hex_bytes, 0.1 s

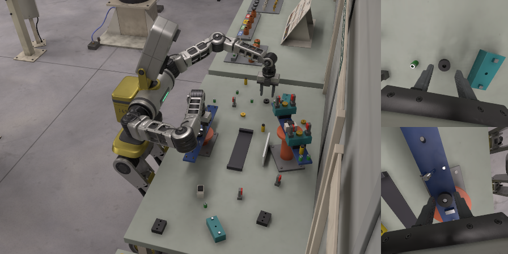R -25 1255 1444, 0 100 0, -92 0 39, 41. L 341 1299 1791, 0 100 0, 95 0 -30, 48. Base. Camera 2206, -3 64 76, 100 5 0

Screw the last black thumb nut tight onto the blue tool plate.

7FB80A7FF803804A87FDD80080080080080080090E800800800
